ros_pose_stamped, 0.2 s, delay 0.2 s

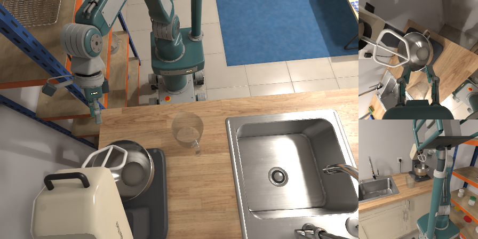R 564 -194 1255, 60 -16 -79, -72 -55 -43, 31. Base. Camera 793 57 1775, -35 -4 -93, 8 99 -7
pose: {position: {x: 0.5641, y: -0.1935, z: 1.2552}, orientation: {x: -0.820, y: 0.470, z: -0.315, w: 0.083}}
gripper: {position: 0.0314}
base: {forward: 0.0000, left: 0.0000, turn_left: 0.000}

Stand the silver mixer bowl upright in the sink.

pose: {position: {x: 0.5816, y: -0.2113, z: 1.1831}, orientation: {x: -0.880, y: 0.408, z: -0.244, w: -0.013}}
base: {forward: 0.0000, left: -0.0001, turn_left: 0.000}
